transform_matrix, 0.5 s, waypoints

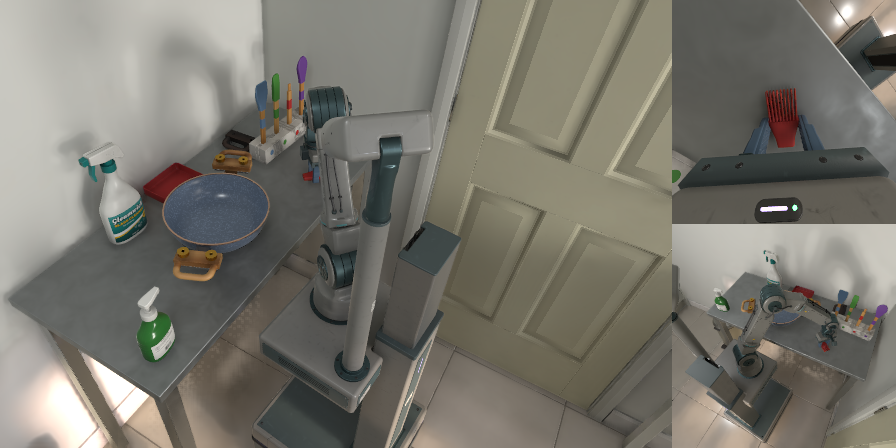R 386 -330 12, 0 0 -100, -78 63 0, 40. Base. Camera -353 765 1108, 36 -61 -71, -83 -56 6
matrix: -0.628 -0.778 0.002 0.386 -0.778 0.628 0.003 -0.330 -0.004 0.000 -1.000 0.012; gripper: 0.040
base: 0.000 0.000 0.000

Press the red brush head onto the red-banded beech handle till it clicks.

matrix: -0.525 -0.847 0.085 0.392 -0.850 0.527 0.012 -0.340 -0.055 -0.066 -0.996 0.049; gripper: 0.030
